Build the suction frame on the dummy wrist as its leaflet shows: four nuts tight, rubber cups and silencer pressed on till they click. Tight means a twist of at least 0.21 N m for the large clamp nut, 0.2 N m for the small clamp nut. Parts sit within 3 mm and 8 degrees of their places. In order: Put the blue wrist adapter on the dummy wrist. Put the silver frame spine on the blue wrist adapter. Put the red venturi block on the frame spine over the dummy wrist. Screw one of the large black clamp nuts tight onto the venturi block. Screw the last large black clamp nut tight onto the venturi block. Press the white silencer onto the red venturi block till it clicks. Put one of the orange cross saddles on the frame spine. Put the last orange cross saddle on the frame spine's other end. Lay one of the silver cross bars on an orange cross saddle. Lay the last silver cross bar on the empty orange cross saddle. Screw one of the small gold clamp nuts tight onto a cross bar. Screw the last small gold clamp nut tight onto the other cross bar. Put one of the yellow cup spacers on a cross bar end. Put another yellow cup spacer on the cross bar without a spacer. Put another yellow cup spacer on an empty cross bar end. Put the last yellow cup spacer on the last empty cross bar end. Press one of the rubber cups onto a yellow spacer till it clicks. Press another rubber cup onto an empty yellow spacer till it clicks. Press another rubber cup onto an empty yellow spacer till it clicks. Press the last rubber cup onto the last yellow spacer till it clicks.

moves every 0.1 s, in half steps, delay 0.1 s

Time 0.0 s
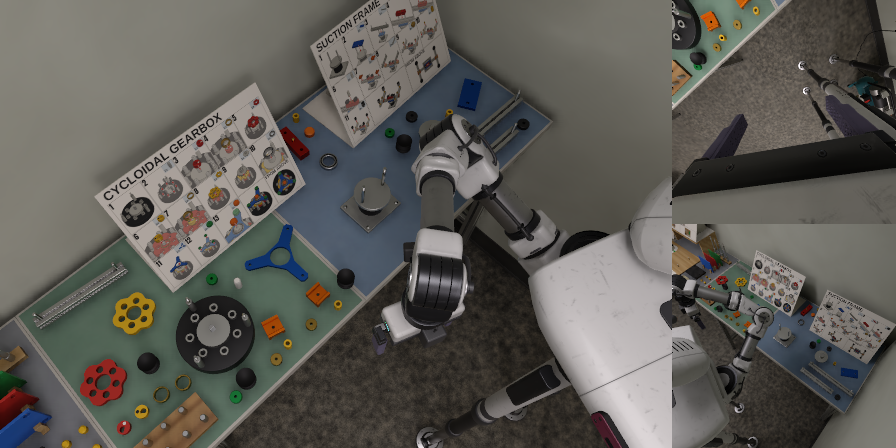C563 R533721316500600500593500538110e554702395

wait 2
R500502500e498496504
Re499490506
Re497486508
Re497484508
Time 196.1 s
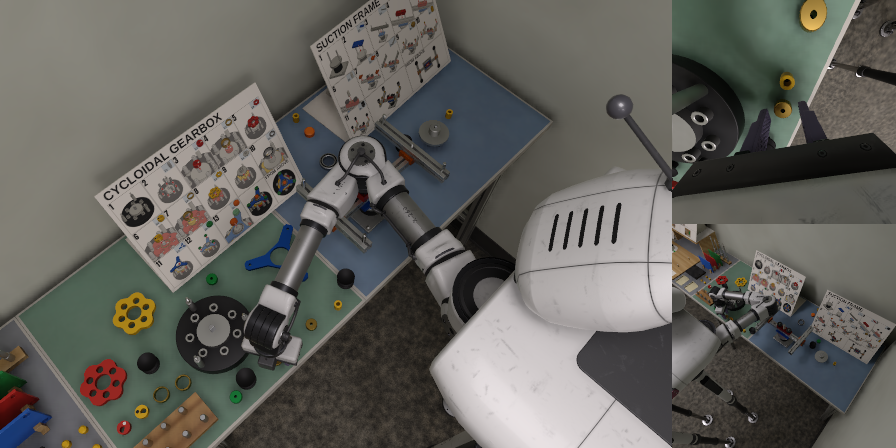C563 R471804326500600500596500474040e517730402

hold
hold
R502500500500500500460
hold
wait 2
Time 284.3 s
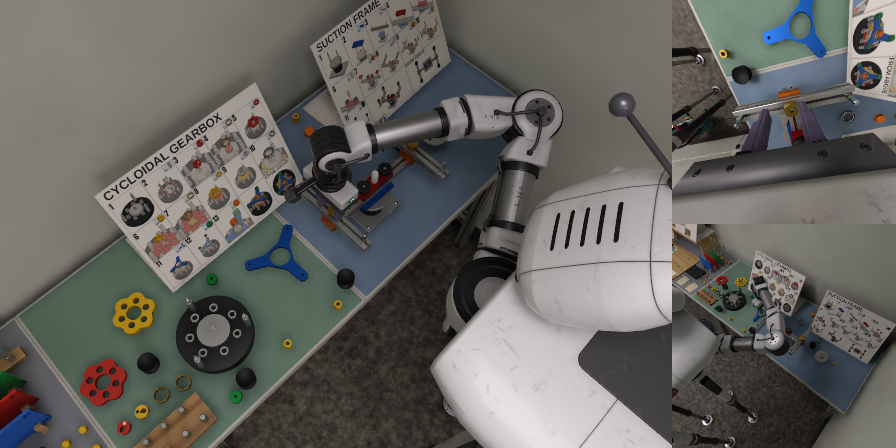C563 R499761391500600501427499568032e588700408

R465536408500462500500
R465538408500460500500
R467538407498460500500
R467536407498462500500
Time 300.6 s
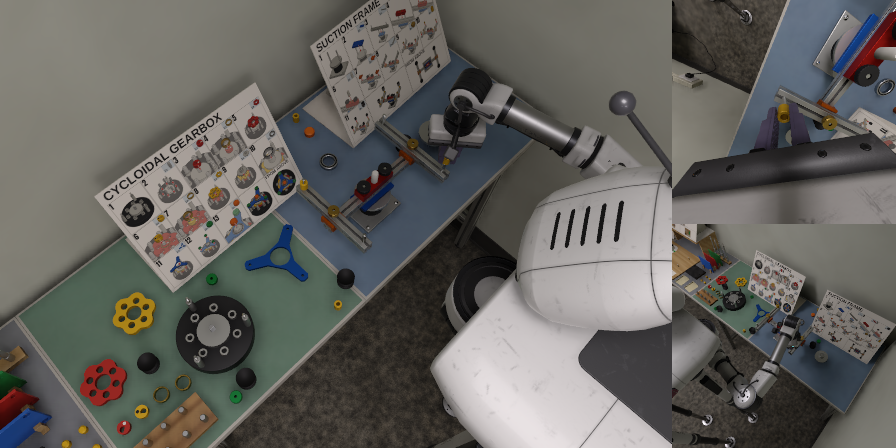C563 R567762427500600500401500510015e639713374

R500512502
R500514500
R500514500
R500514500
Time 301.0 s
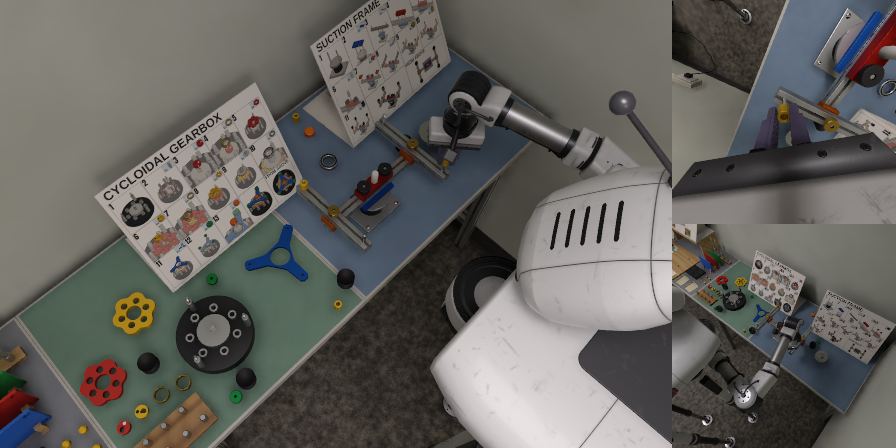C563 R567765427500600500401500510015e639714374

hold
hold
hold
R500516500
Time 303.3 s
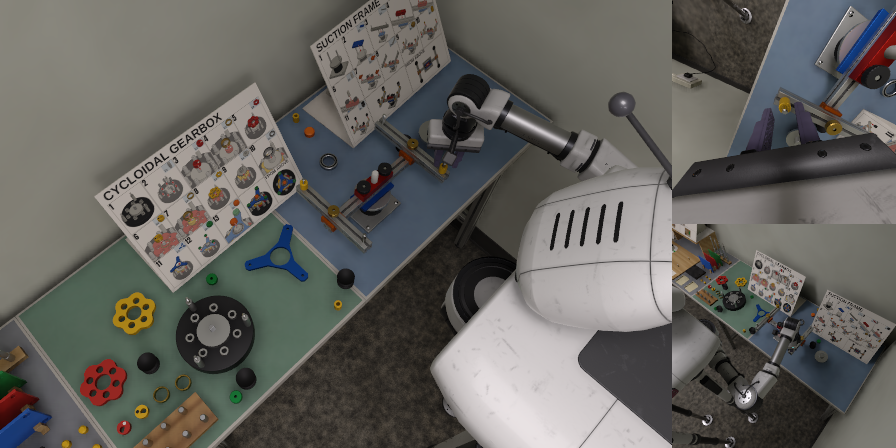C563 R567762427500600501401500510029e639712374

R500452500500492500503
R500474500498454500500e496482498
R500490500498410498500e498488498
R500500500500388498500e498506504
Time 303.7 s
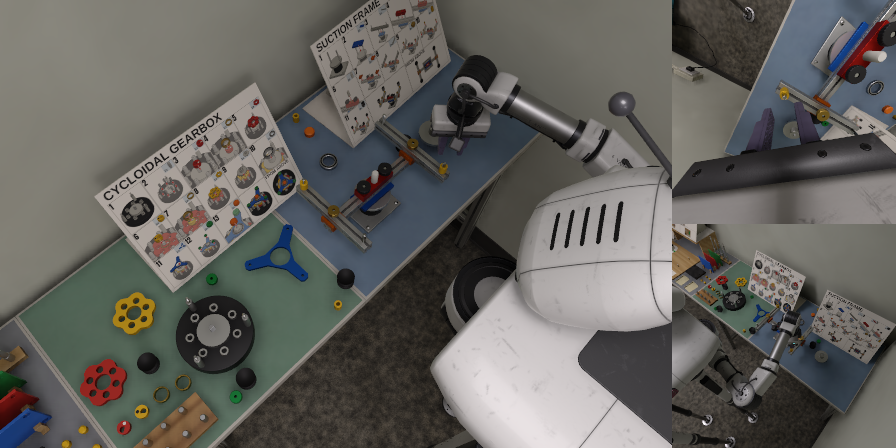C563 R567753427500600500401500489032e638708374

R500500500500384500500e500498500
R500502500500382500500e502504500
R500500500500382500500e500506502
R498500500500382500500e500496498
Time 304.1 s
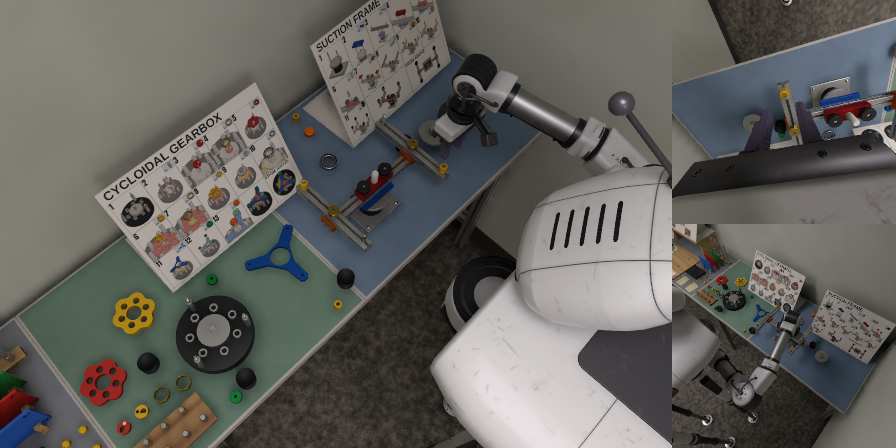C563 R567753427500600500451500413032e638710374

R500500502500384500500
R502500500500384500500e500502500
R500500500500382500500e500500500
R500500500500382498500e500498500
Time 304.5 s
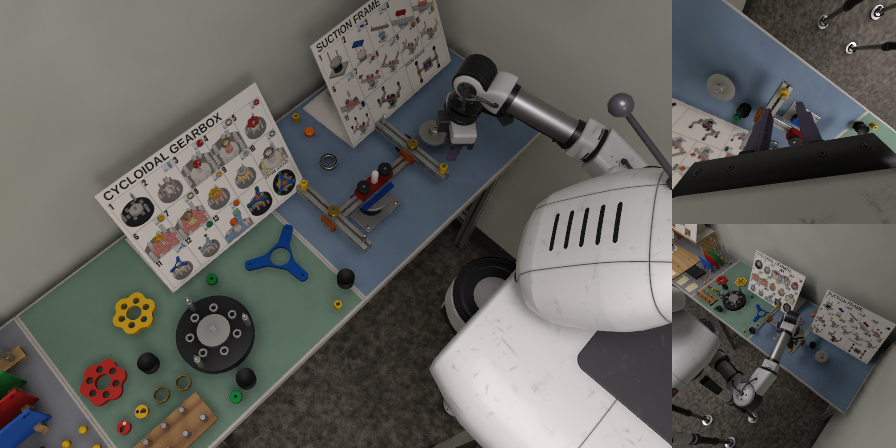C563 R567753427500600501521501402032e638709374

R500502500500384500500e498492498
R500500500500384500500
R500500500500390500500e500506502
R500500500500428500500
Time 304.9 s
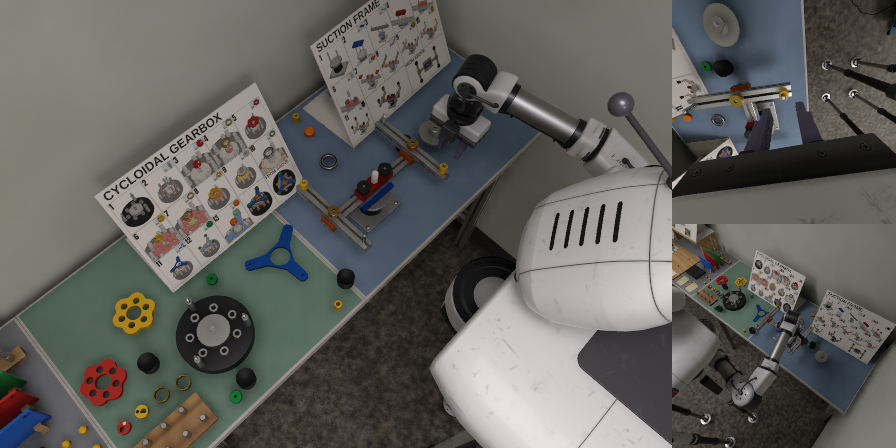C563 R567753427500600501586501450032e638710374

hold
R500500500
hold
B500501500
B500506500
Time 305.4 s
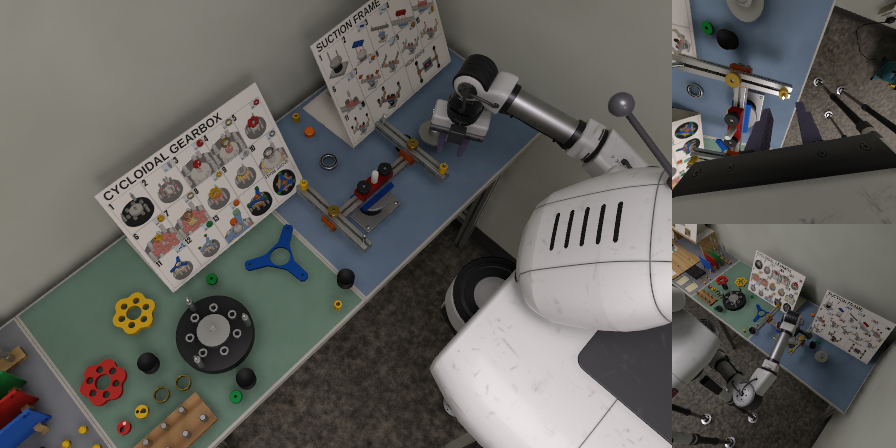C563 R567753427500600501595501469032e638710374

B500514500
B500523499
B501531499
B501535499
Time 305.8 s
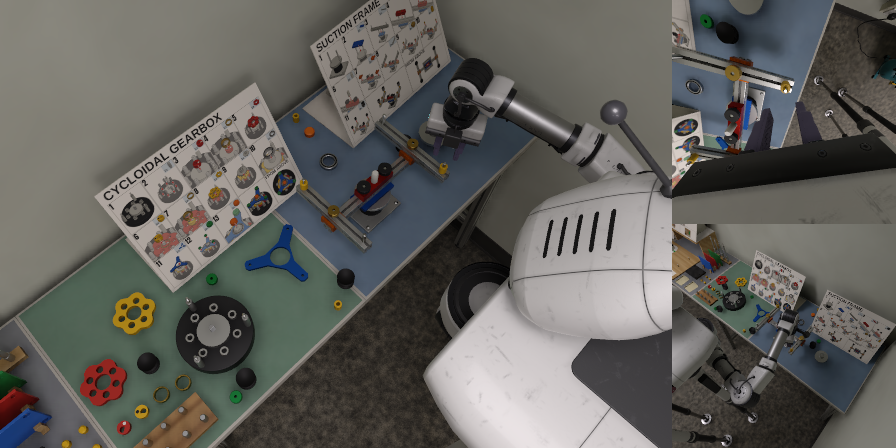C563 R563753423500600501595501469032e632710368

B500536499
B500532499
B500525499
B500516499
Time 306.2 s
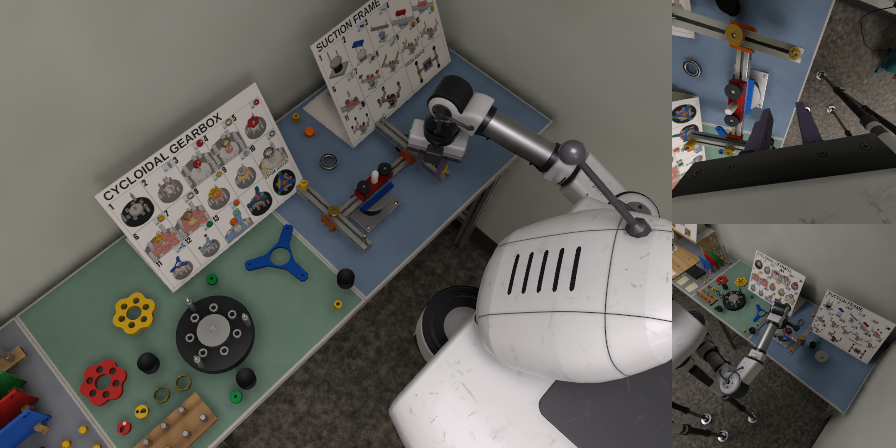C563 R552753412500600501595500469032e623710359

hold
hold
hold
hold
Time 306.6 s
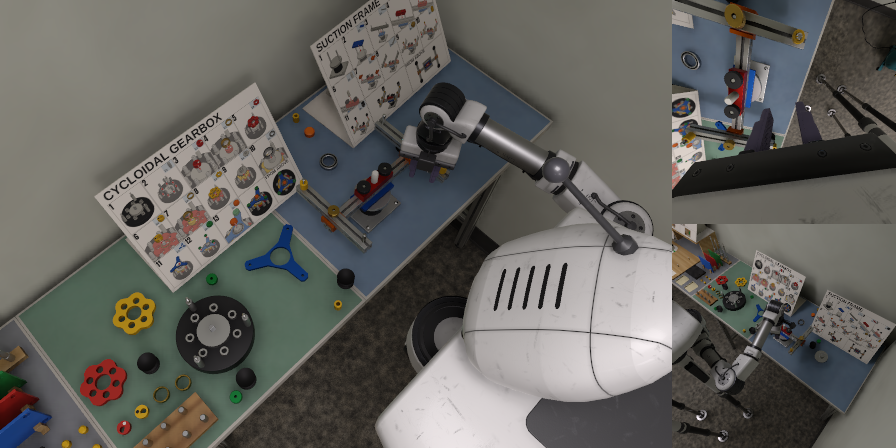C563 R551753411500600501595500469032e622710358

hold
hold
hold
R482506518502496502500
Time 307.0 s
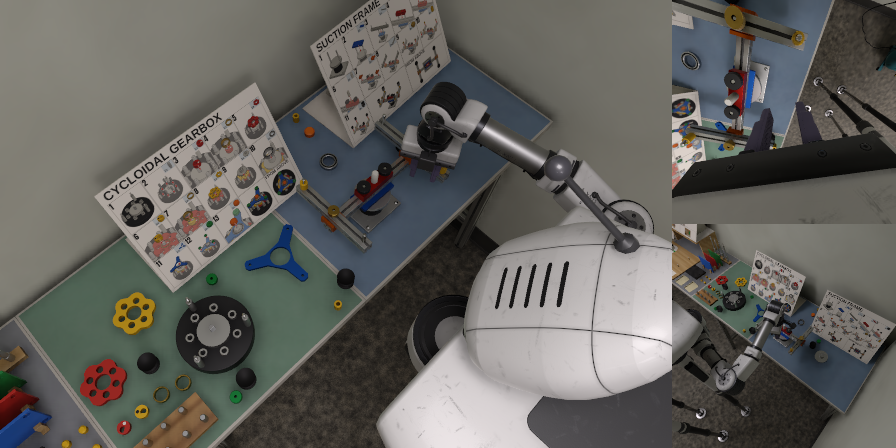C563 R551753411500600501595501469032e622710358

R460512537506490501500
R438518558508486501500
R428522569510484501500
R422524574512482503500
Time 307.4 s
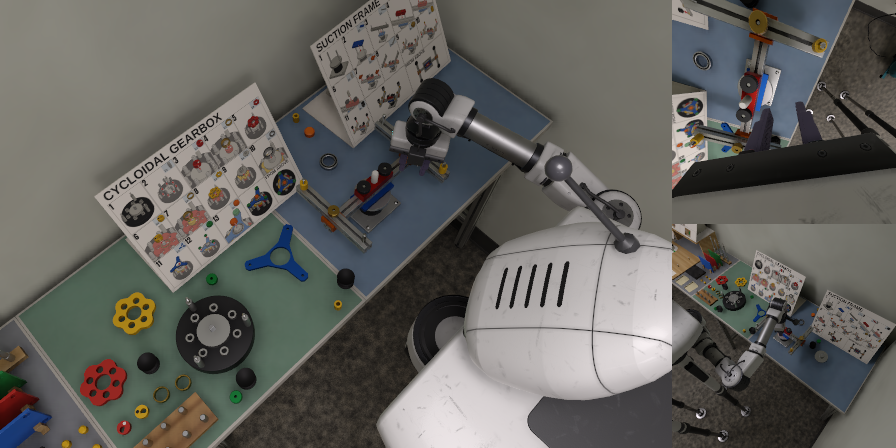C563 R542756420499600504597502476032e614711369

R421522576514480502500
R419522576514480502500
R419524576514482502500
R419524576514482500500
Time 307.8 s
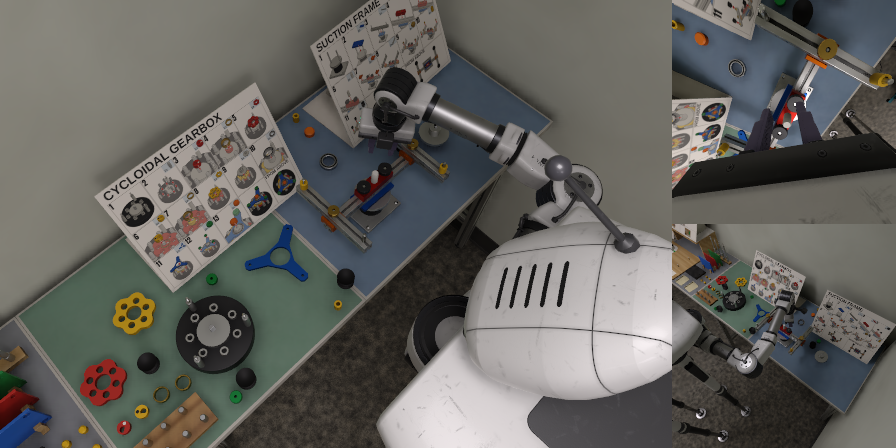C563 R526760436496599513599505489032e601714381

R421522576514482500500
R421522576514482500500
R421524576514482500500
R419522578514480500500
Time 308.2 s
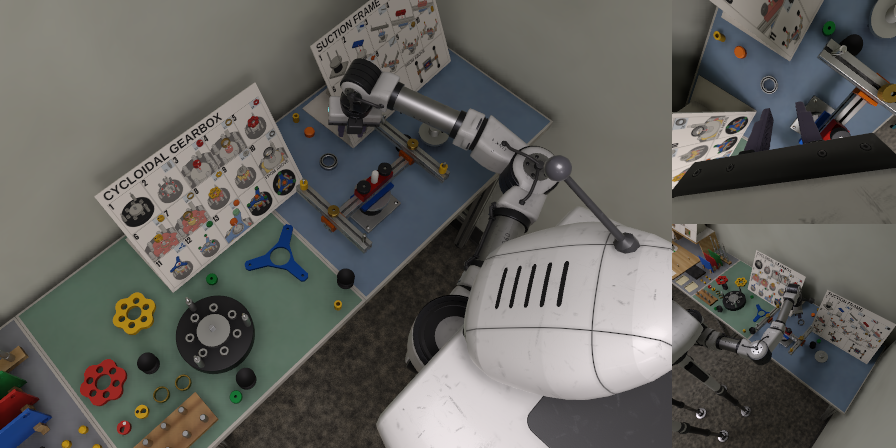C563 R510765451494598521600505502032e585716391

R419522578514480500500
R421522578514482498500
R423524576514484498500
R426530571514484498500
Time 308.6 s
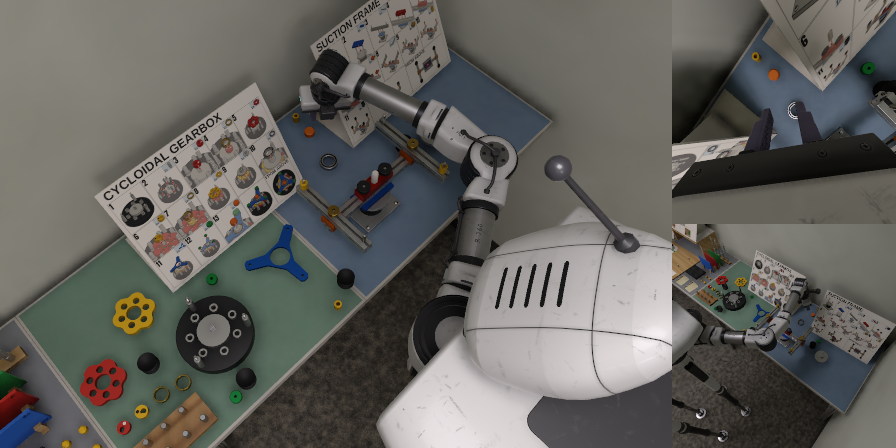C563 R493770467492596528599503516032e567719397

R435538566514486498500
R454546556510490499500
R471552544506494499500
R484552530
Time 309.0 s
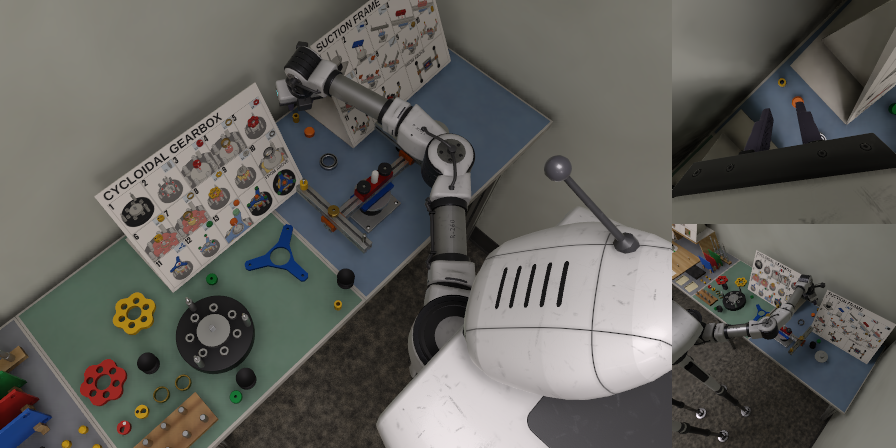C563 R482779480491594534597500525032e553725400

R492546521
R497528512
hold
hold
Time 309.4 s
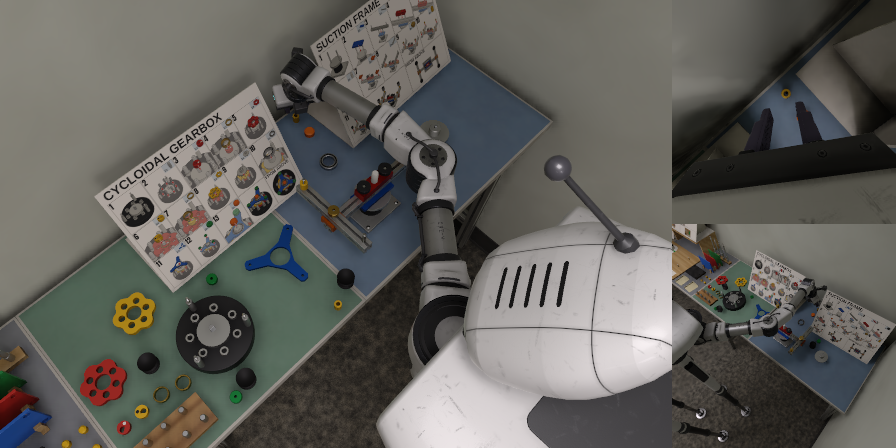C563 R480786484491593535597500525032e549728400

R500500500
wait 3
R502500502
hold
hold
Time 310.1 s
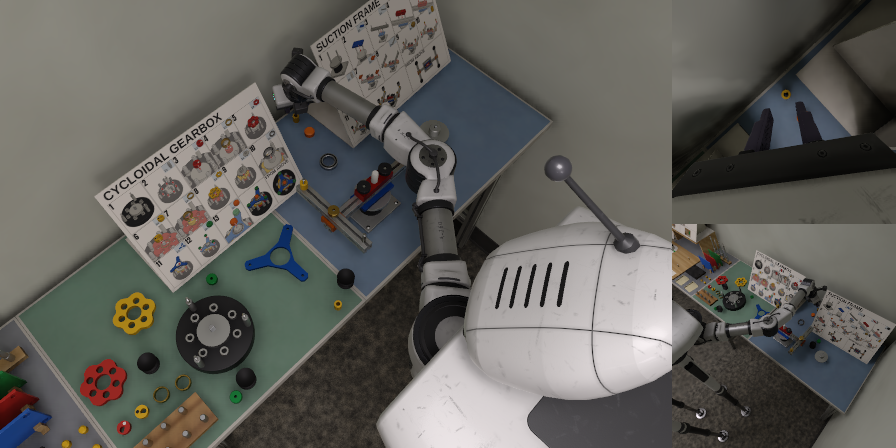C563 R480787484491593535597500525032e549729400

hold
R498518504
R497534510
R496546515
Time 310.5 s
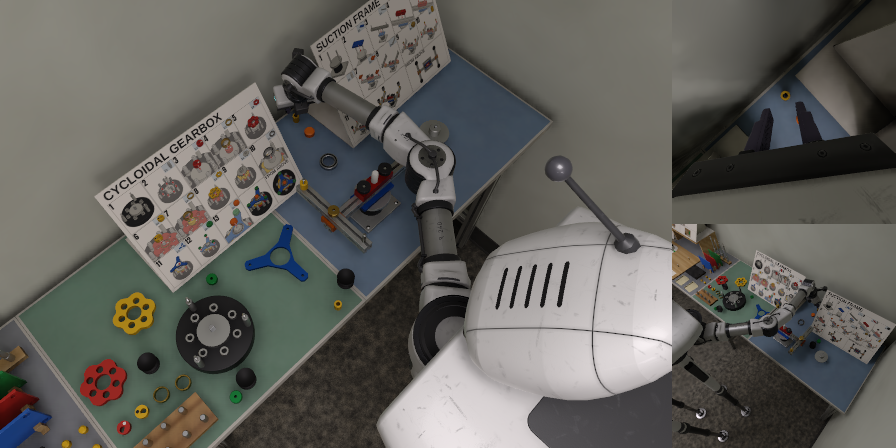C563 R480791485491593535597500525032e548730400

R498546516
R498546518
R498546516
R498542514
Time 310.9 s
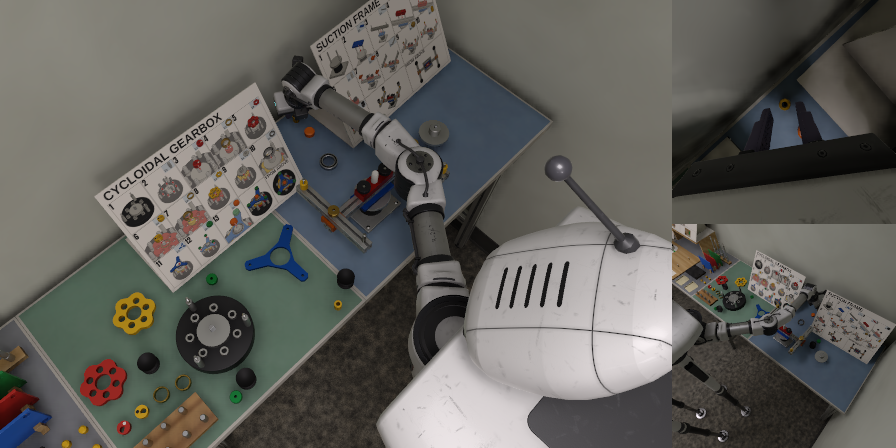C563 R480801489491593535597500525032e543735400

R497536512
R499520508
hold
R500500500
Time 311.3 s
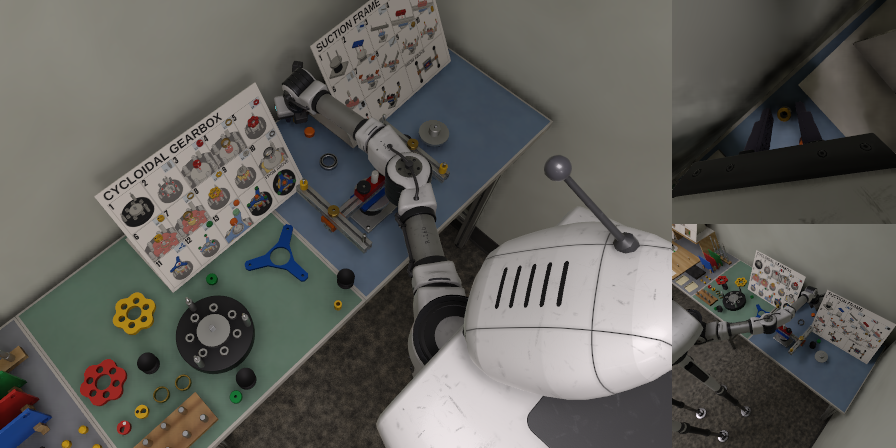C563 R479804490491593535597500525032e540738399

R500500500500500500467
hold
hold
hold
hold
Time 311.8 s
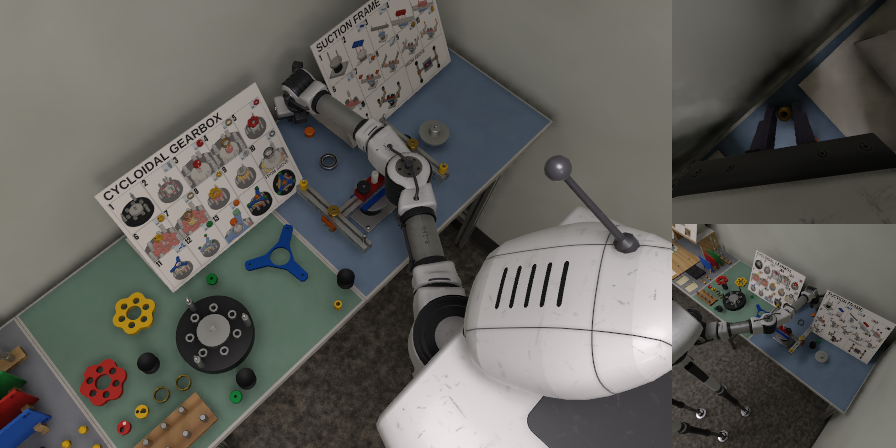C563 R479804490491593535597500525016e540738399

hold
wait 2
R503476492
R506448481
R511418471
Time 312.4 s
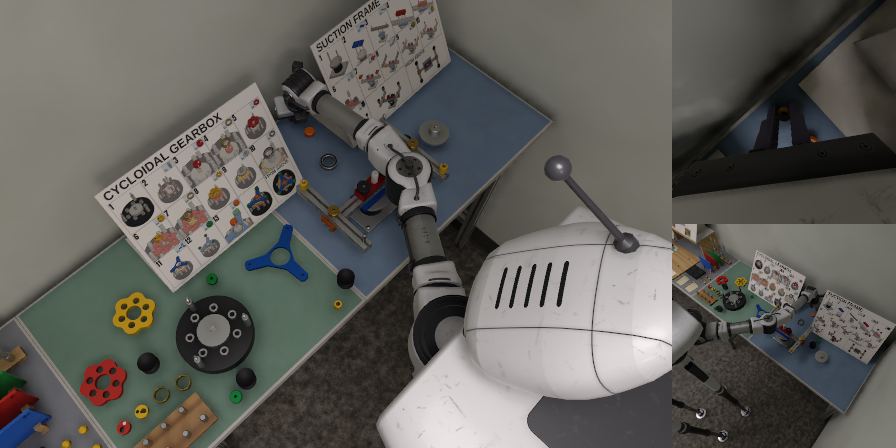C563 R479801489491593535597500525016e543735400

R512404464
R516396462e554452499
R519398459498502500500e552452496
R527398458498506500500
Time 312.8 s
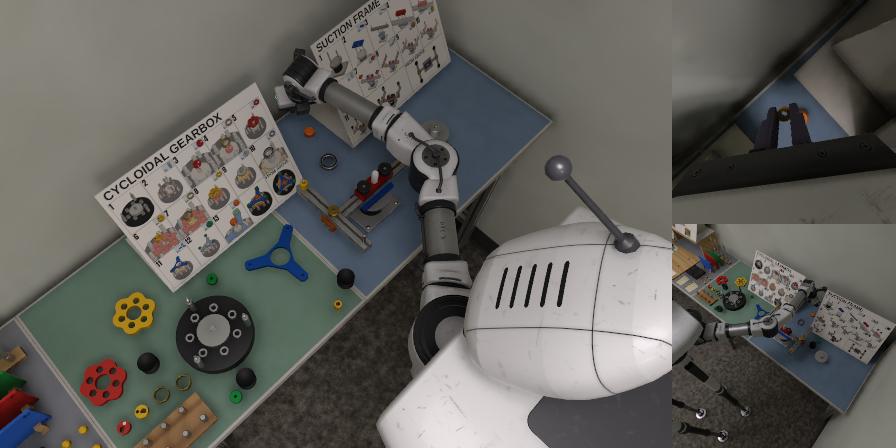C563 R482782482491593535597500525016e555725400

R535402459498508500500
R546406460498512500500
R560414461500516500500
R576430463500520498500
